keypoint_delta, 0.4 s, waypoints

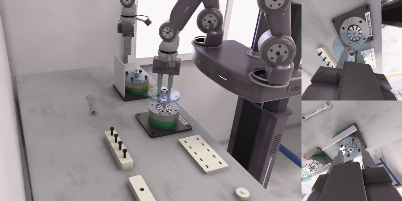R -78 474 1354, 0 100 0, -8 0 100, 56. L 78 510 1035, -1 100 -1, 100 1 -10, 25. Base. Camera 1527, 3 47 88, 100 -6 0

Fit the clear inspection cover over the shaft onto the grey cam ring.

R500500500499500500499500500 L506512535491501503511501501 B500500500
